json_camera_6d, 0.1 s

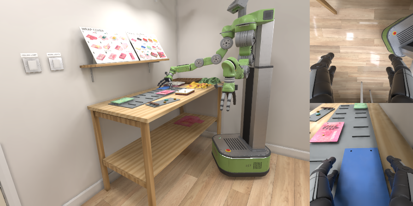R 102 -183 1812, -44 78 -44, -78 -10 61, 123, tips 18 -70 147, 18 69 147, -18 70 147, -18 -70 147. L 465 17 1057, 7 96 25, 62 -24 74, 126, tips 18 74 147, 18 -74 147, -18 -74 147, -18 74 147. Base. Camera 324, -7 -96 -25
{"right": {"position": [0.102, -0.183, 1.812], "rotation": [-0.436, -0.615, -0.657, -0.784, -0.100, 0.613], "gripper": 0.123, "thumb": [0.018, -0.070, 0.147], "index": [0.018, 0.069, 0.147], "middle": [-0.018, 0.070, 0.147], "ring": [-0.018, -0.070, 0.147]}, "left": {"position": [0.465, 0.017, 1.057], "rotation": [-0.778, -0.104, 0.620, 0.624, -0.243, 0.743], "gripper": 0.126, "thumb": [0.018, 0.074, 0.147], "index": [0.018, -0.074, 0.147], "middle": [-0.018, -0.074, 0.147], "ring": [-0.018, 0.074, 0.147]}, "base": [0.000, 0.000, 0.000]}

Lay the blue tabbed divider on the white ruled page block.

{"right": {"position": [0.102, -0.179, 1.814], "rotation": [-0.436, -0.614, -0.658, -0.782, -0.102, 0.614], "gripper": 0.123, "thumb": [0.018, -0.070, 0.147], "index": [0.018, 0.069, 0.147], "middle": [-0.018, 0.070, 0.147], "ring": [-0.018, -0.070, 0.147]}, "left": {"position": [0.465, 0.017, 1.057], "rotation": [-0.778, -0.104, 0.619, 0.624, -0.243, 0.743], "gripper": 0.126, "thumb": [0.018, 0.074, 0.147], "index": [0.018, -0.074, 0.147], "middle": [-0.018, -0.074, 0.147], "ring": [-0.018, 0.074, 0.147]}, "base": [0.000, 0.000, 0.000]}
